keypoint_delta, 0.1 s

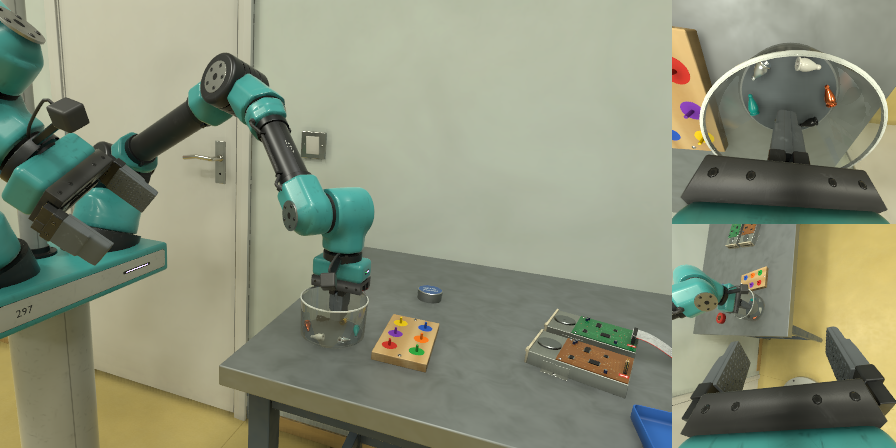R -243 130 498, 76 62 17, -11 38 -92, 94. L 27 343 752, 0 100 0, -91 0 40, 0. Camera 378, 1 23 97, 100 -6 0

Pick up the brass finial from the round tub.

R500500500 L502498498484499507517499493
